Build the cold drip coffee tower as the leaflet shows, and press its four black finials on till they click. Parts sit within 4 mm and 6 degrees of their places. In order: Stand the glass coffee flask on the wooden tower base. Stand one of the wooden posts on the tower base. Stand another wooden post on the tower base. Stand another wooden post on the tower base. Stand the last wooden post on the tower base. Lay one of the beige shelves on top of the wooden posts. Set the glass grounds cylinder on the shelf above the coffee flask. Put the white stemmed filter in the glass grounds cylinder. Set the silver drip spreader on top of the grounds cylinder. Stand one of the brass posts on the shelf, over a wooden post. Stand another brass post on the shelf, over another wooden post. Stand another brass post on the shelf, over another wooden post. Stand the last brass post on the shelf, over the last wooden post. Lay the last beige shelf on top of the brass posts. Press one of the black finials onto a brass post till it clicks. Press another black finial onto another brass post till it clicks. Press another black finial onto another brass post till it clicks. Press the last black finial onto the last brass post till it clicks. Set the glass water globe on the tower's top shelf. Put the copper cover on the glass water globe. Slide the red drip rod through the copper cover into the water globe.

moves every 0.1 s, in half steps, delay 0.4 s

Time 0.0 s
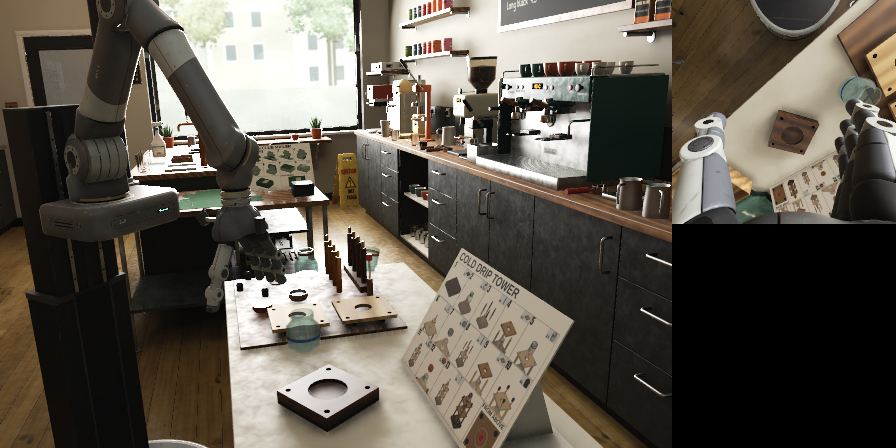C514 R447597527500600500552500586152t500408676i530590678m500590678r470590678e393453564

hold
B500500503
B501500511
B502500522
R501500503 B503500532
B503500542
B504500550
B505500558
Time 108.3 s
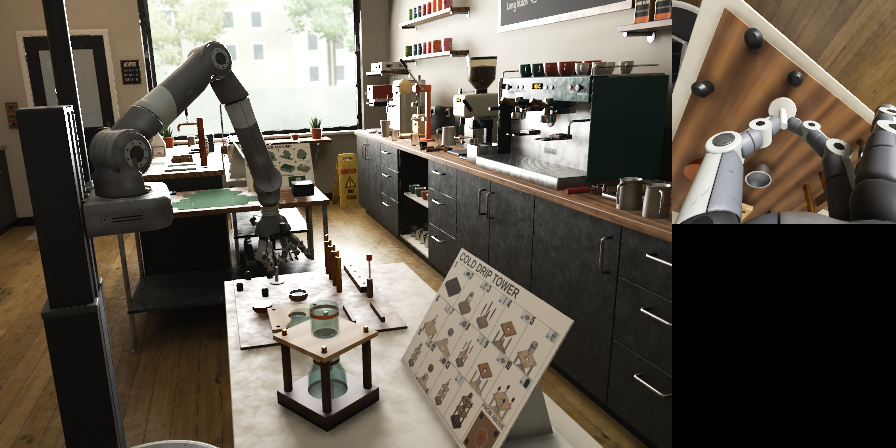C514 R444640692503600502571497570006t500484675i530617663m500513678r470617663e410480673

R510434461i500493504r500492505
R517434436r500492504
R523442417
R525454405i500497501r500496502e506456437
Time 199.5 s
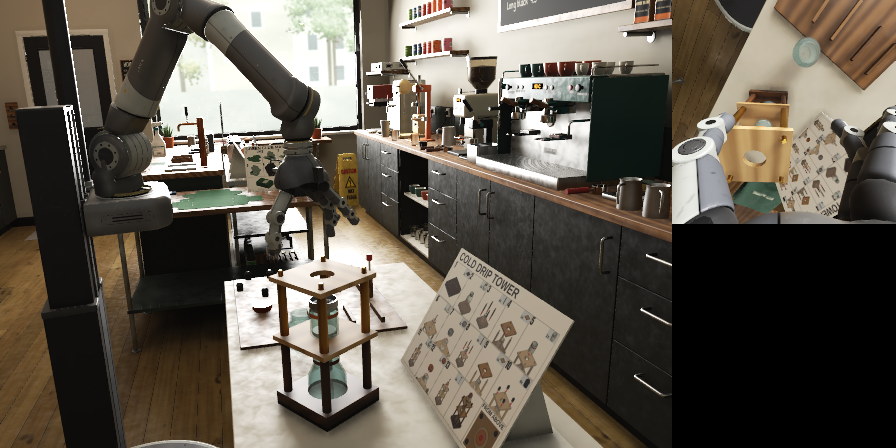C514 R478576546501600500571499570132t500421676i530624657m500576678r470625657e412452592

R463530600t500508500m500488500
R463532600503500499500t500508500m500488500
R466534598t500509500m500488500
R467536596t500509500m500488500e495498534
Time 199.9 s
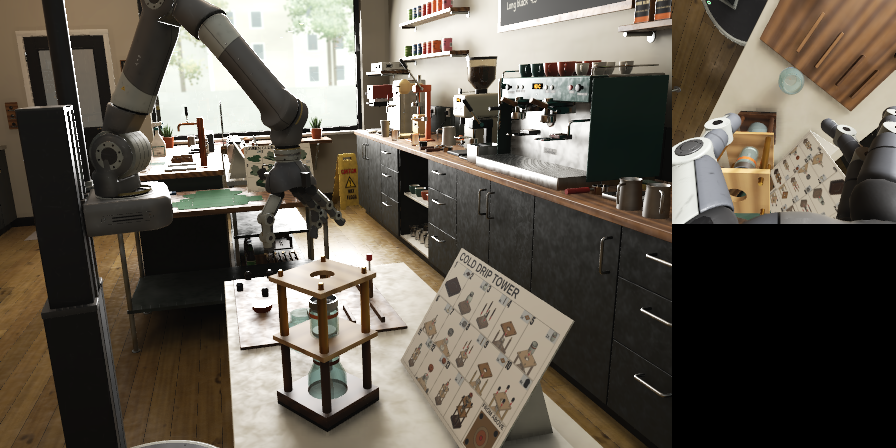C514 R470582569501600501571499570109t500429676i530624657m500561678r470625657e405447600

R467538596t500510500m500488500
R464540598t500510500m500488500
R465542596t500509500m500495500
R465542594503500499500t500511500m500495500
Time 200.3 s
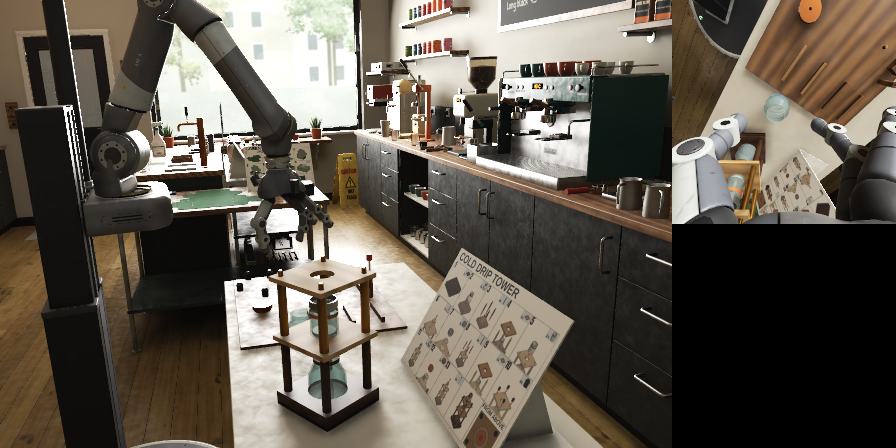C514 R463590591502600501571498570085t500438676i530624657m500546678r470625657e400445607

R467544594t500511500
R467544594t500512500m500497500
R467544594t500512500
R466546592t500507498i500499501m500488497r500498502
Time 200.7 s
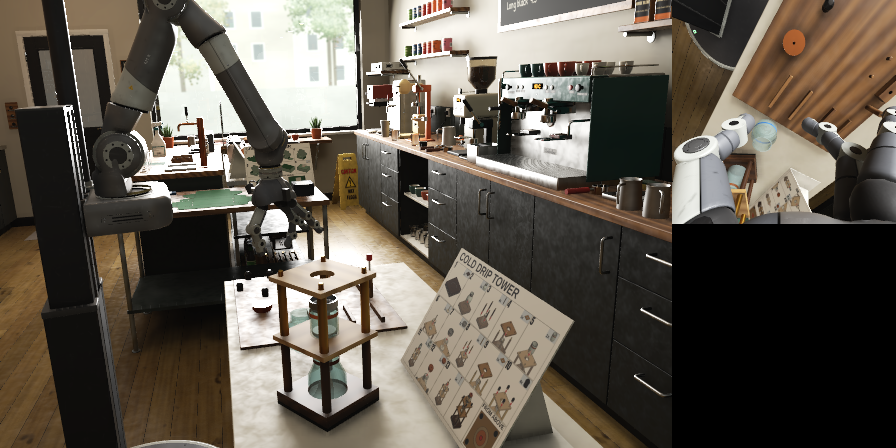C514 R455599612502600501571498570063t500449676i530624657m500535678r470625657e402446615

R466548592503498499500t500503499i500500499m500499500r500500501
R468550593t500507498i500499500m500492498r500499501
R469554589503500499500t500502500i500501499m500505501r500500499
R471560583r500501499
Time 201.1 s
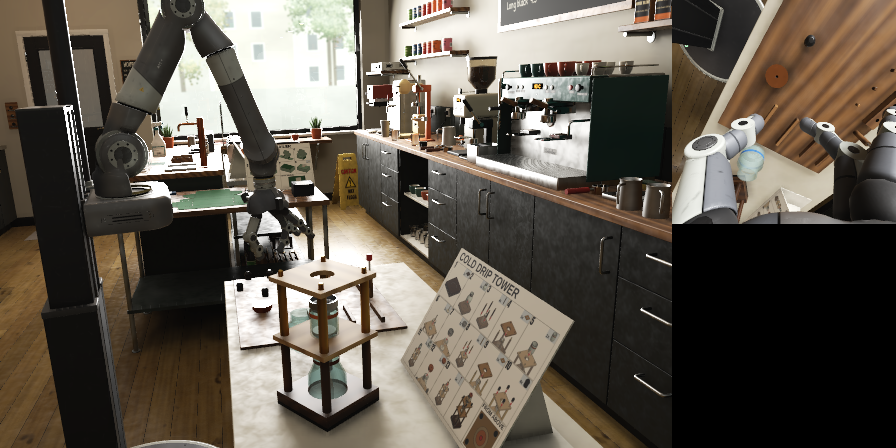C514 R448609633502600502572497570047t500462676i530624657m500532678r470625657e406449625

R476568568r500504496
R481570551t500500501r500503497
R489562528r500504496
R496552511
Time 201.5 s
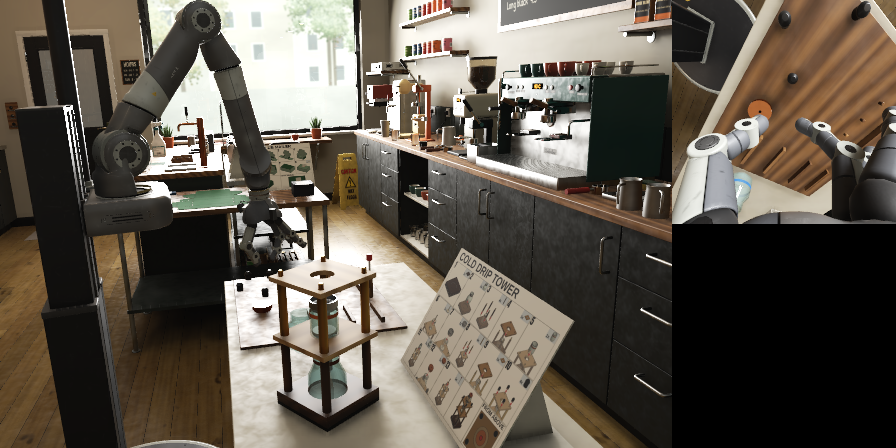C514 R441621654503600502571497570038t500466675i530624657m500527677r470621660e411456640

R499538502r500503497
R501524498r500503497
R501510498
Rr500503497
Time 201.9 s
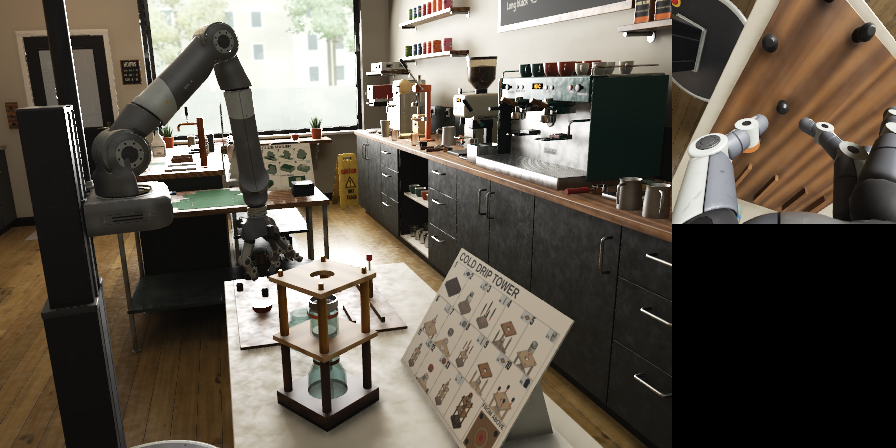C514 R438636663503600502571497570042t500466676i530625657m500531678r470621660e419468652

hold
hold
Rr500503497
hold
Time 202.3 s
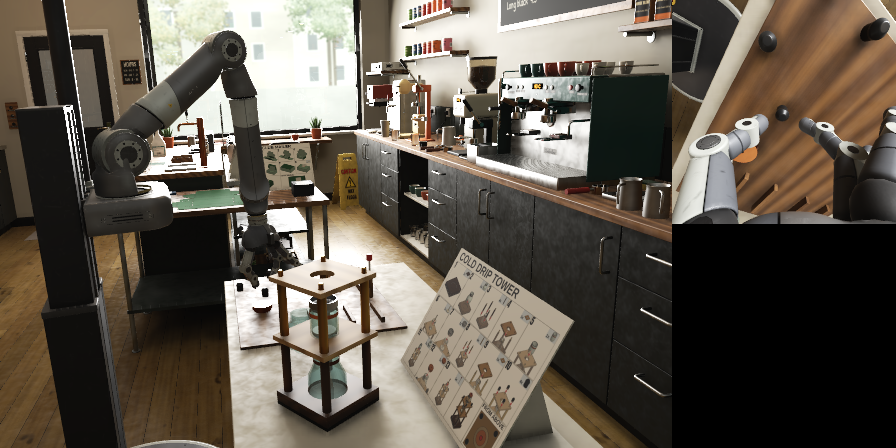C514 R438641663503600503571496570042t500466676i530625657m500531678r470621661e424474652

Rr500503497
Rr500503497
R500502500r500503497
R501514498r500503497
R501528498r500504496
R501532498
R500528500t500505500m500496500r500509492
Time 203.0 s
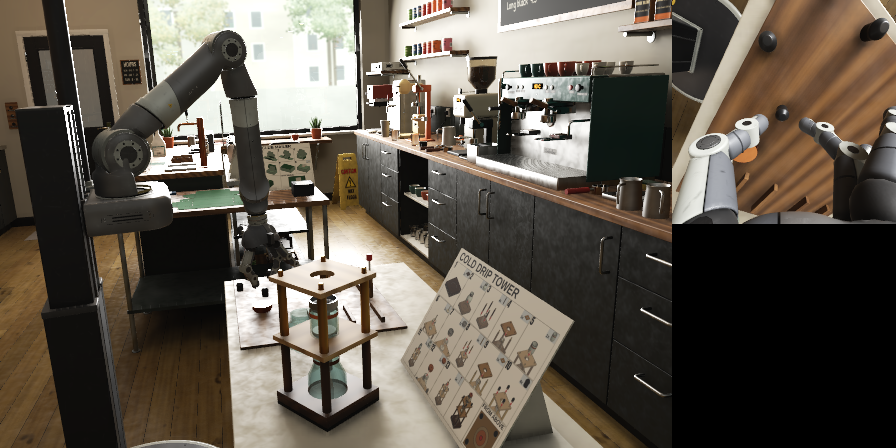C514 R438640663503600503571496570042t500466676i530625657m500531678r470617663e424474652

R500520500
R498514499t500505500m500496500
R500506500t500505500m500496500
Rt500505500m500496500
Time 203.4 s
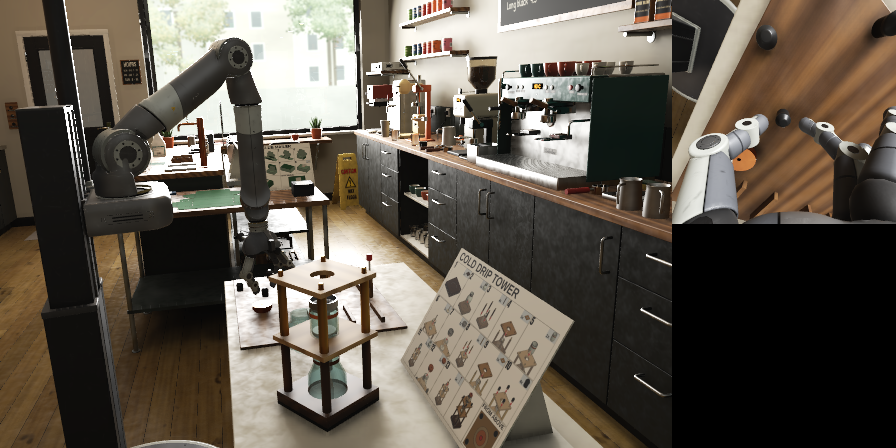C514 R438646663503600503571496570041t500466676i530625657m500531678r470615665e428478653

Rt500505500m500496500
Rt500505500m500496500
Rt500505500m500496500
Rt500505500m500496500
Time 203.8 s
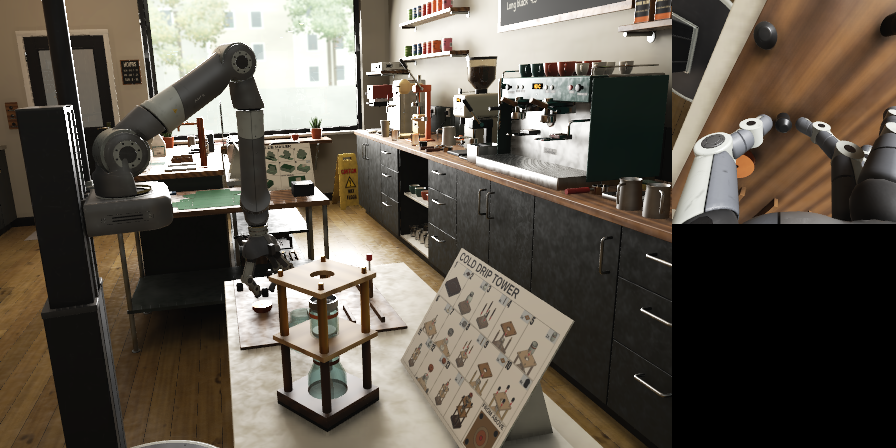C514 R438649663503600503571496570030t500473676i530625657m500526678r470620661e430481654

Rt500501500m500499500
Rt500511496i500496503m500483494r500503497
Rt500521490i500493506m500467484r500499500
Rt500529485i500493506m500458476r500496503
Ri500492506r500495504
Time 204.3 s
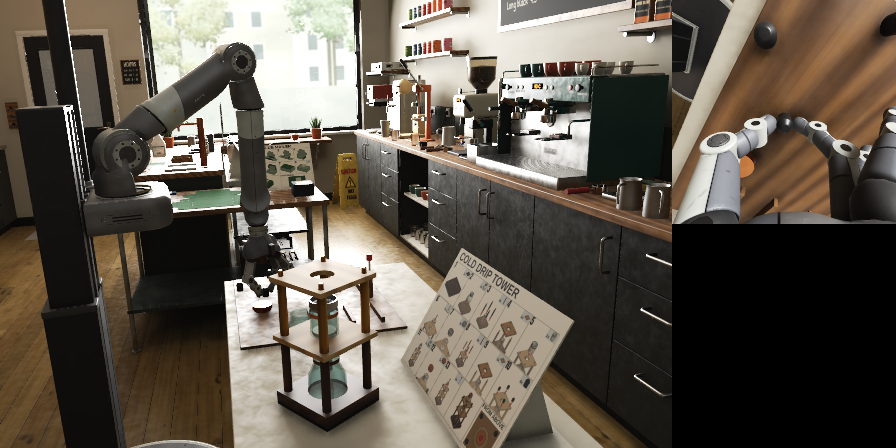C514 R438649663503600503571496570021t500478676i530625657m500522678r470620661e430481653

Ri500492506m500458477r500496503
R500498500t500527487i500492506m500458476r500497502
R500486500i500492505
R501470496i500492505r500499500
R505452485i500492505
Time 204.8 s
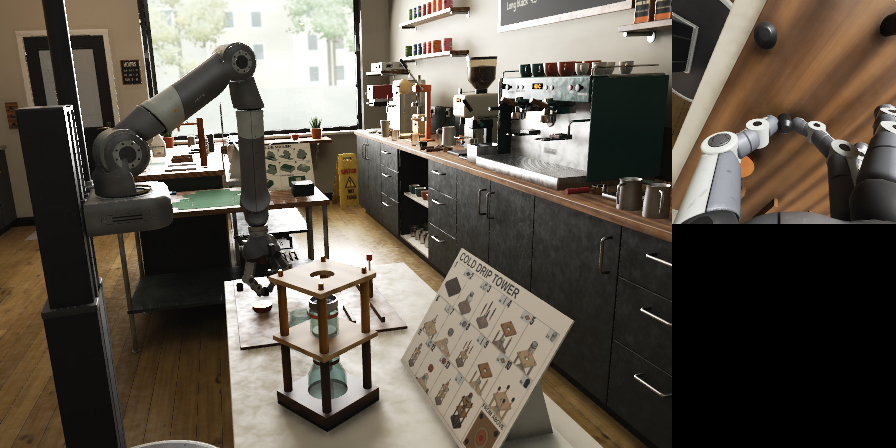C514 R438649663503600503571496570016t500481675i530617664m500520677r470612667e430481653

R508438469i500492505
R517432449
R523436430
R525444416
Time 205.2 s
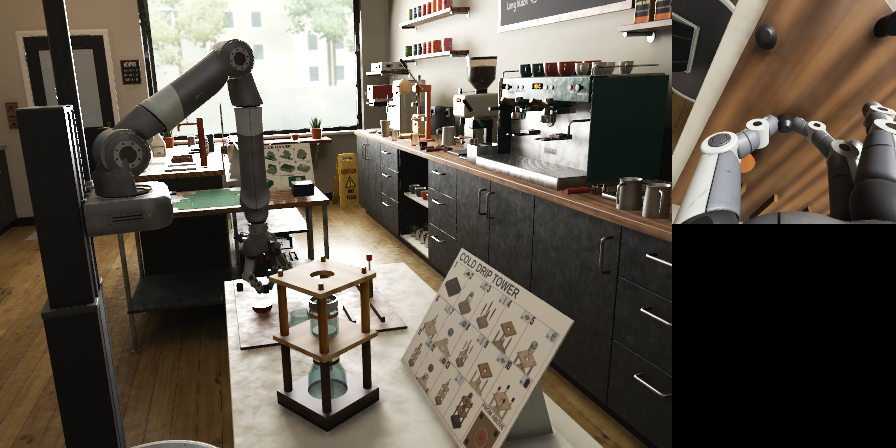C514 R438645663503600503571496570015t500481675i530606670m500520677r470606672e428478653

R527450410
R527454410
R529458411e479468434
R530458409e477472440
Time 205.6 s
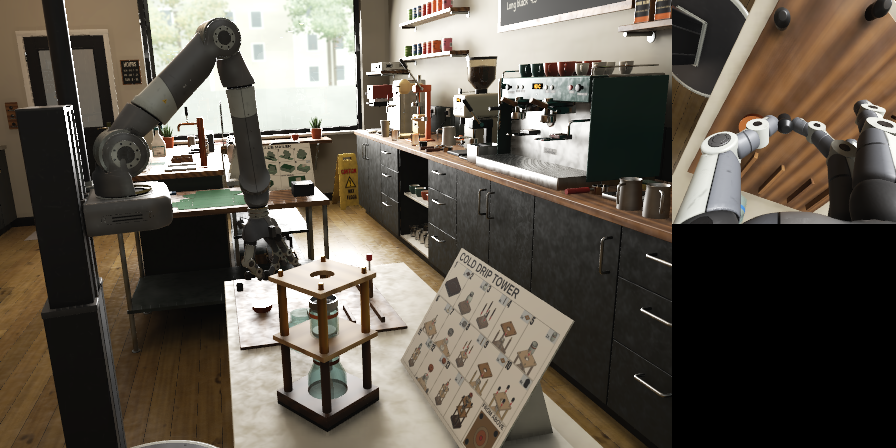C514 R441631652503600503571495570015t500481675i530599675m500520677r470602674e422465641

R528458408e475474441
R528458408e474476443
R528460408e475480448
R530458409e475482454
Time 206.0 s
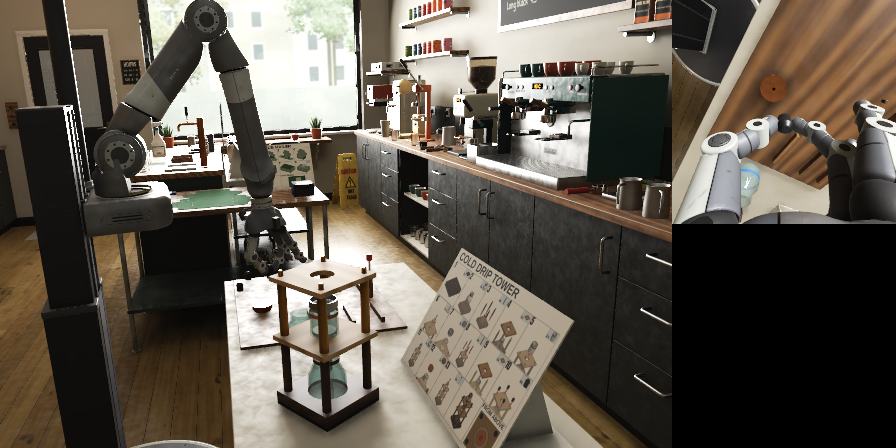C514 R447621632503600504571495570015t500481675i530599675m500520677r470602674e418456623

R530458409e475486460
R528458408e476488463
R528458408e480492466
R530460409e485494470
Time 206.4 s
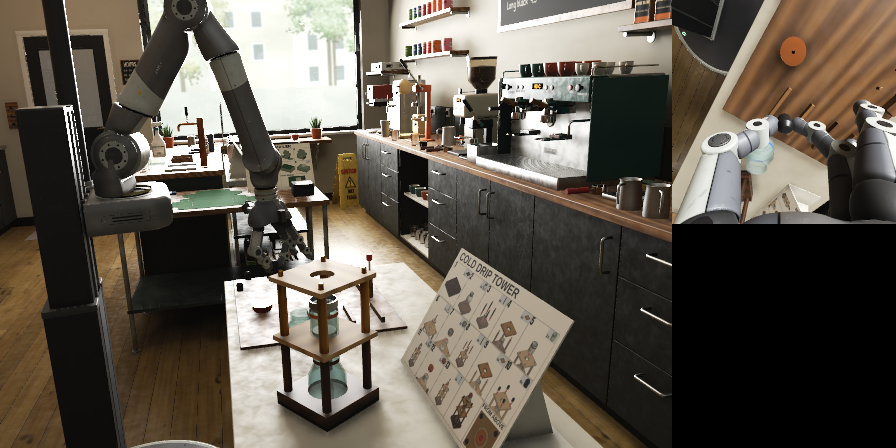C514 R453611611503600504571495570015t500481675i530599675m500520677r470602674e412451610

R530460409e488496471
R528458408e492498472
R528458408501500498500e496500473
R530458409e500504475
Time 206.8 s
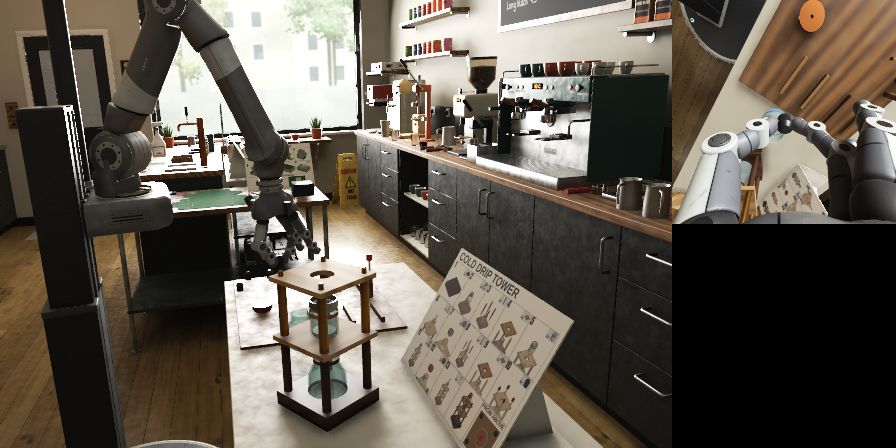C514 R459601591503600504571495570015t500481675i530599675m500520677r470602674e407448601

R530460409e502506473
R529460411
R528458408
R528458408
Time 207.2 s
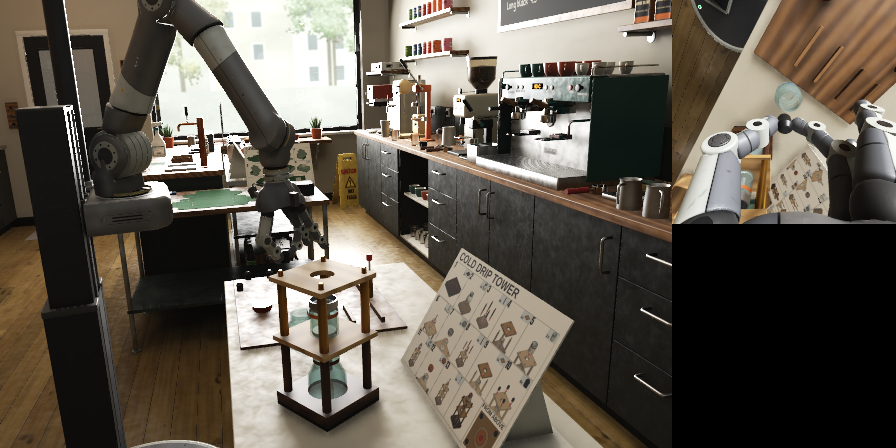C514 R465592570504600504571495570015t500481675i530599675m500520677r470602674e404448594

R528458408
R528460408
R528458408
R529458411
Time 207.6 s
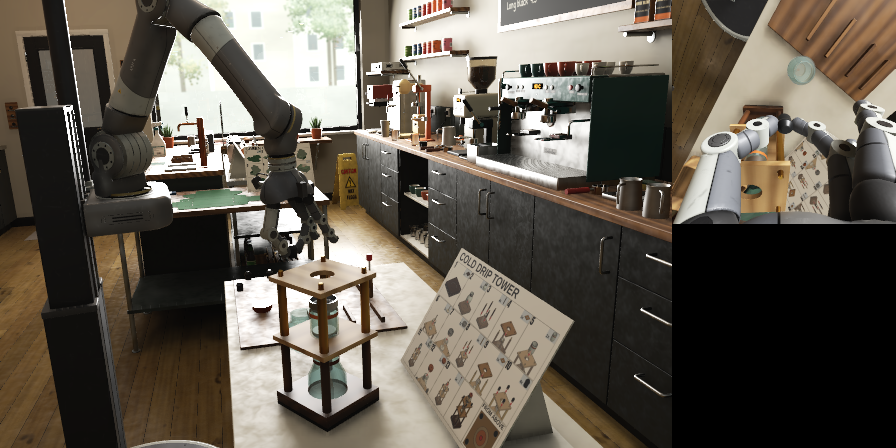C514 R471583550504600504571494570015t500481675i530599675m500520677r470602674e405450588

R529458411
R528460408
R528464406t500523490m500461479r500505497
R528476408t500526488i500500499m500457476
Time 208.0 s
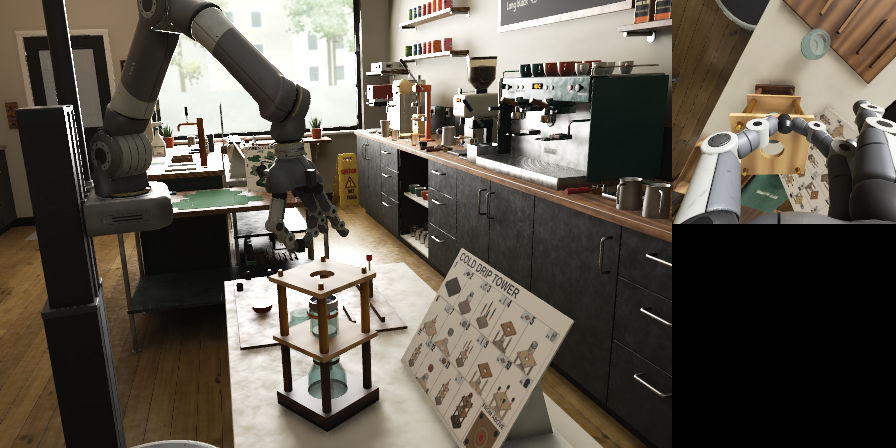C514 R477573529504600504571495570015t500481675i530599675m500520677r470602674e409454580

R525490416
R521512435i500499500
R514530456i500497501r500503498
R507542479
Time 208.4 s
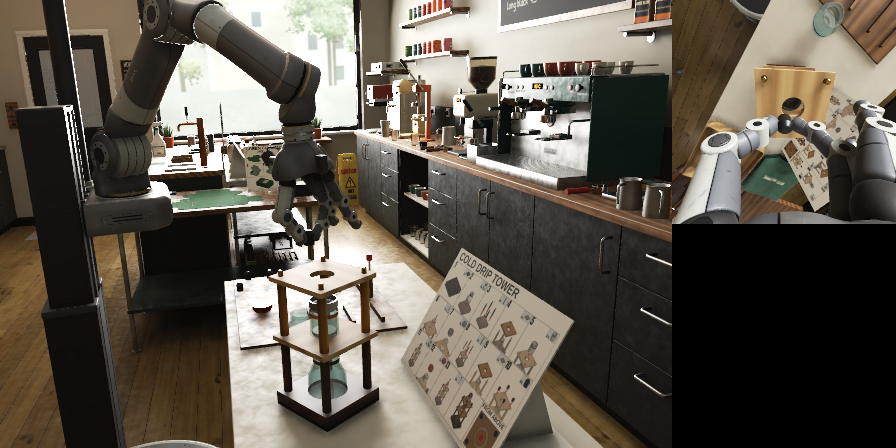C514 R482565511504600504571495570015t500481675i530599675m500520677r470602674e414461570

R502544494t500524489i500497501m500460478r500502499
R500534500t500525489m500459477
R499522502t500524489m500460478
R499512502t500519493i500496502m500467484r500499500
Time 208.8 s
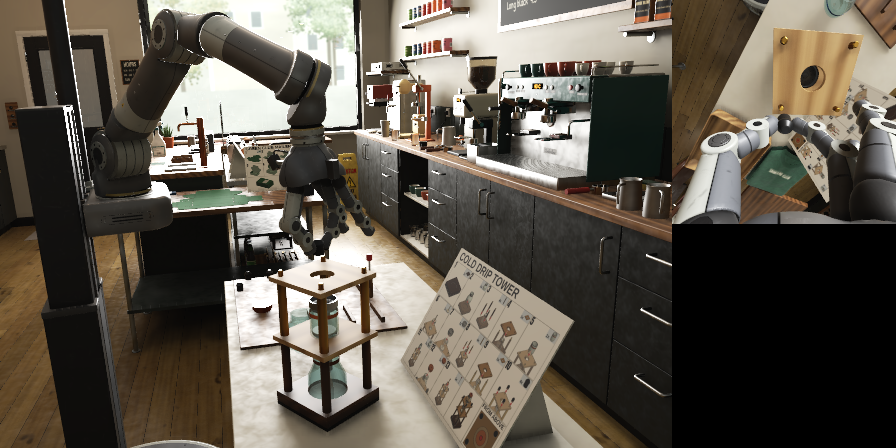C514 R488566494503600504571494570015t500481675i530597675m500519677r470606672e420472560

Rt500514495i500494503m500475489r500497502
Rt500511496i500497501m500479491r500497502
Ri500501500
Ri500503499r500502499
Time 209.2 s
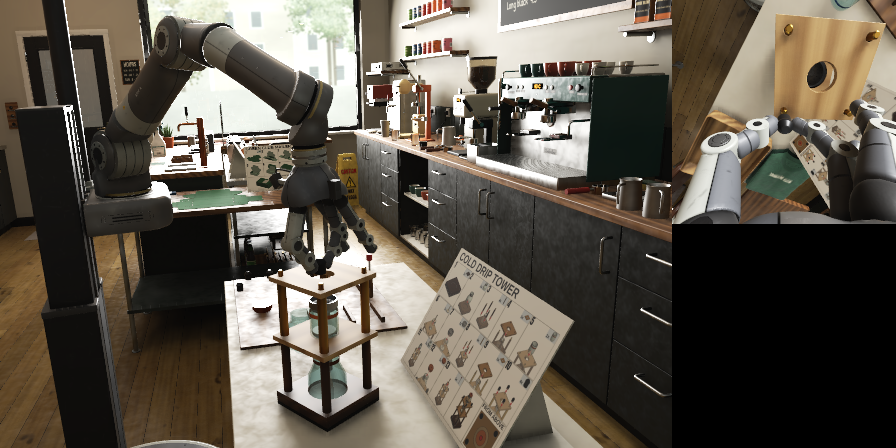C514 R488574493504600504571495570015t500481675i530594676m500519677r470607671e421474559

hold
hold
R500502500i500502499
R500506500
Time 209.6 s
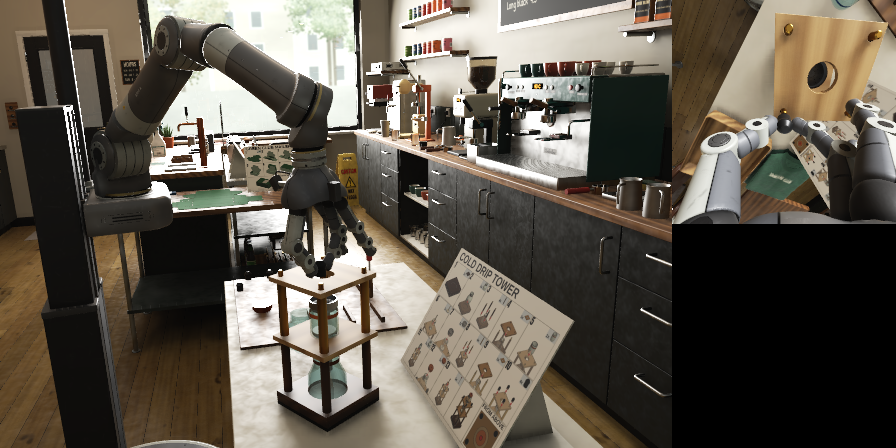C514 R488574493504600504571495570017t500480675i530592678m500520677r470604673e421474559

R500510500
R499512502
R499510502
R499510502
R499510502
R500510500
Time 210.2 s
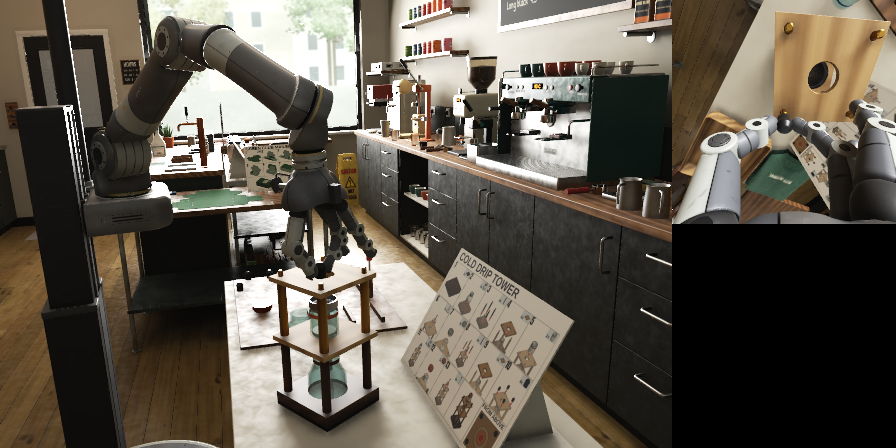C514 R488576493504600504571495570017t500480675i530594677m500520677r470605672e421475559

R500510500
R500510500
R500510500
R500510500
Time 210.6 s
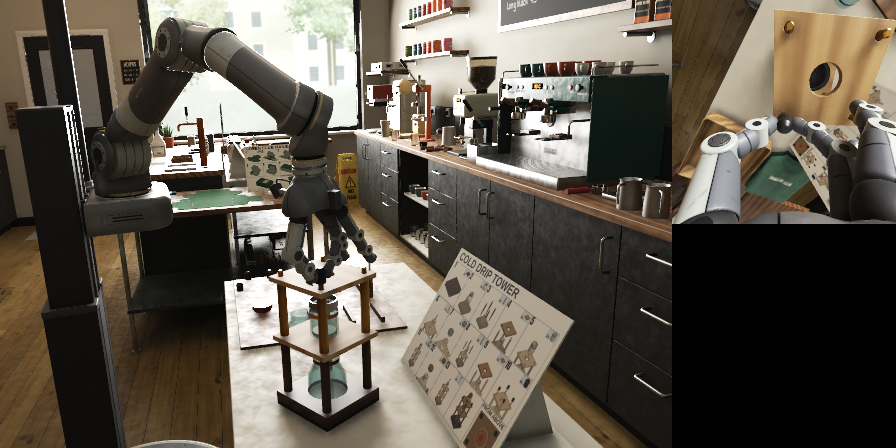C514 R488578493504600504571495570017t500480675i530594677m500520677r470605672e422475558

R500510500
R500510500
R500512500t500515495m500475489r500503498
Rt500518493m500471486
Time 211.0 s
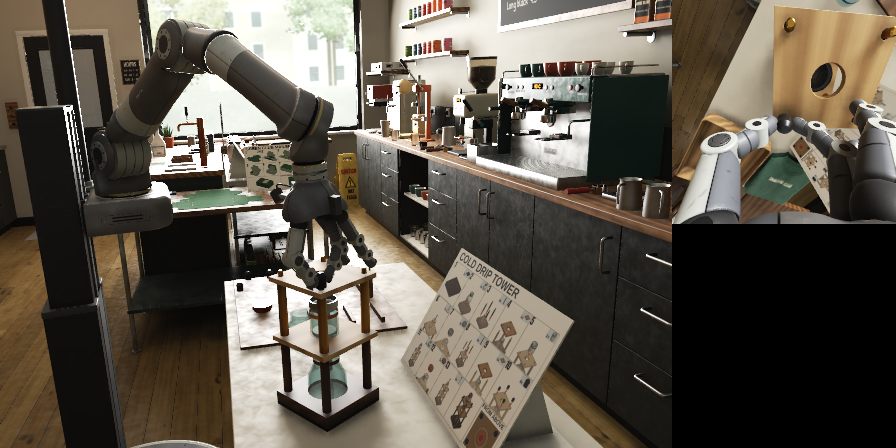C514 R488580493504600504571495570017t500480675i530594677m500520677r470605672e422476558

R500500500t500521491m500465483
Rt500522491m500465482
Rr500502499
hold
hold
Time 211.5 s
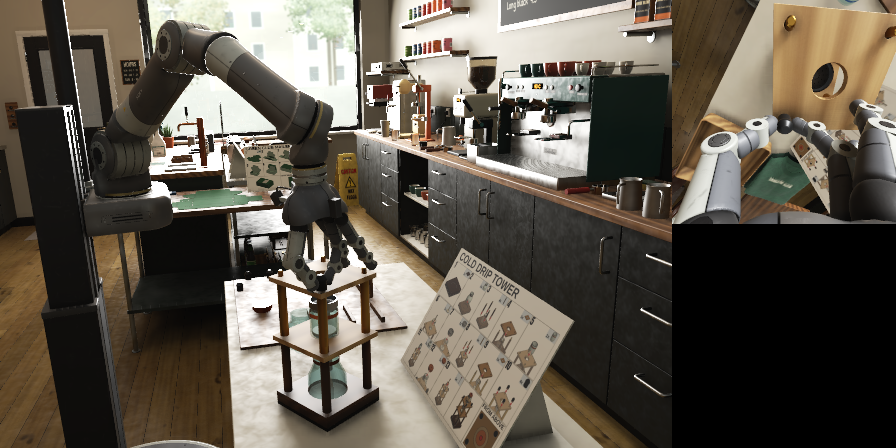C514 R488581493504600504571495570016t500480675i530594677m500519677r470606672e422477558

hold
Rt500514495m500476490
R500500500t500503499m500494498
Rt500499500m500501500
R500500500t500498500m500502500
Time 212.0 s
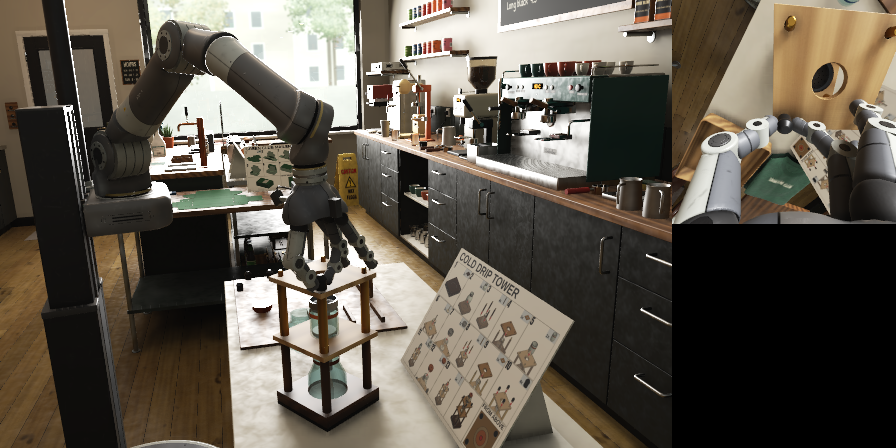C514 R488581493504600504571495570016t500480675i530594677m500519677r470608670e422477558

Rt500497500m500502500
Rt500494500i500504498m500504500r500502499
Rt500489500i500516491m500509500r500509493
Rt500491500i500520489m500507500r500507494
Ri500520488
R499494502i500515489r500513489
R499472502i500509492
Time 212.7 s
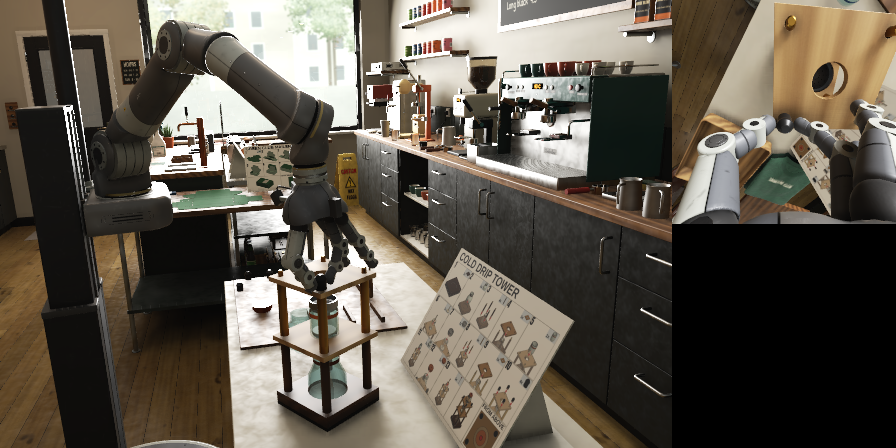C514 R488581493504600504571495570026t500475676i530597675m500524678r470609669e422476558

R499452504i500506495r500512490
R498440512
R495444530t500499500m500501500r500507494
R488464557r500503497
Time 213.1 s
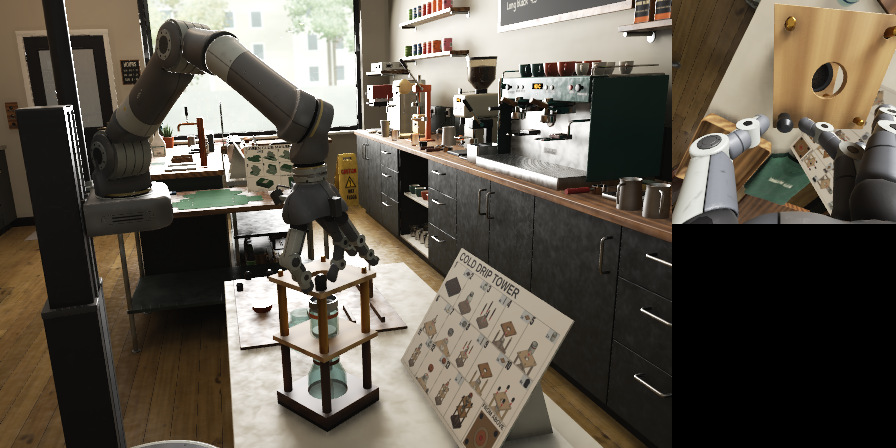C514 R488580493504600504571495570039t500468676i530620661m500530678r470614666e422476558

R484486583500502500500r500505496
R483504598500504500500
R480516601501504503500r500502498
R480524601501504503500
